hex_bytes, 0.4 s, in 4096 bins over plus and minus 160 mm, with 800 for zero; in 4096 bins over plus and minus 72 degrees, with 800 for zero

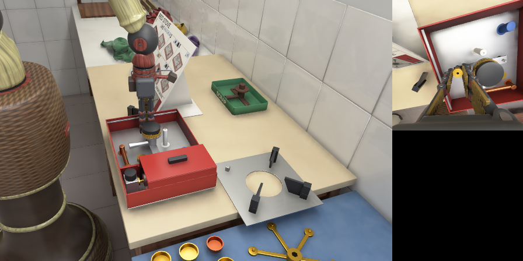R -127 576 823, 0 100 0, 18 0 -98, 24. Base. Camera 632, 3 58 81, 100 -5 0

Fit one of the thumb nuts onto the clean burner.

8008008008008007F1B4C800800800
